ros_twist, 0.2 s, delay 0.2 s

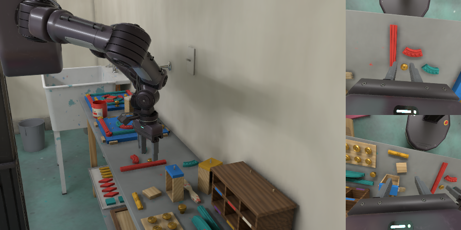R 386 -225 166, 0 1 -100, -27 96 0, 63. L 432 23 73, 0 0 -100, 0 100 0, 33. Base. Camera 58 -1298 719, 34 88 -34, 93 -36 0

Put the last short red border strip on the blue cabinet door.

right_twist: {linear: {x: 0.000, y: 0.000, z: 0.000}, angular: {x: 0.00, y: 0.00, z: 0.00}}
right_gripper: {position: 0.063}
left_twist: {linear: {x: 0.008, y: -0.035, z: -0.011}, angular: {x: 0.00, y: 0.00, z: 0.00}}
left_gripper: {position: 0.033}
cmd_vel: {linear: {x: 0.000, y: 0.000}, angular: {z: 0.00}}
